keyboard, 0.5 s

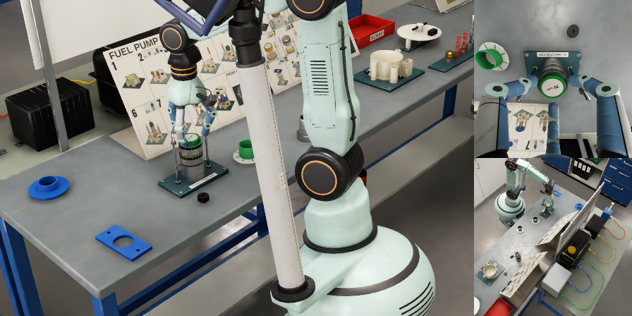R -154 778 1428, -1 100 0, -97 -1 -25, 57, tips 0 -37 146, 32 18 146, -32 19 146. Base. Camera 910, -3 51 86, 100 5 0

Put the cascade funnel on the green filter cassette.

> d21 r53 w13
